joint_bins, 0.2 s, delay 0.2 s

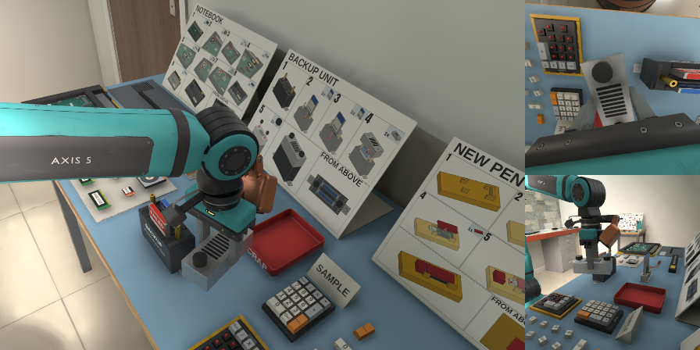R joints 31 -1 105 0 76 -27, 559 -298 114, 0 1 -100, 7 100 1, 56. Camera 186 -557 651, 70 35 -63, 50 -86 8

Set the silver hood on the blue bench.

128 130 131 128 124 130 106
